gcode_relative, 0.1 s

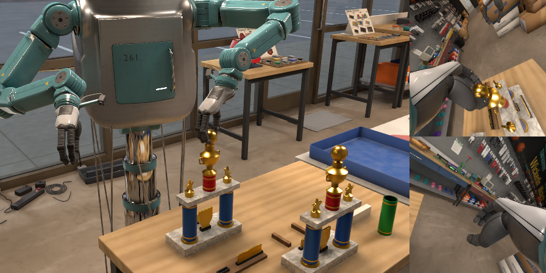R 423 -280 321, 34 -3 -94, 88 -34 33, 34, tips 15 22 124, 21 71 125, 4 72 125. L 447 84 337, 0 0 -100, -57 82 0, 33, tips 16 -23 124, 21 -71 125, 3 -70 125. Base. Camera 1491 -384 781, -85 37 -36, 39 92 1

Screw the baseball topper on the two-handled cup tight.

T1 G91 G1 X0.0 Y0.0 Z0.0 A0.0 B0.0 C0.0 S34.0
T2 G91 G1 X0.8 Y0.0 Z0.1 A0.0 B0.0 C-6.5 S18.1
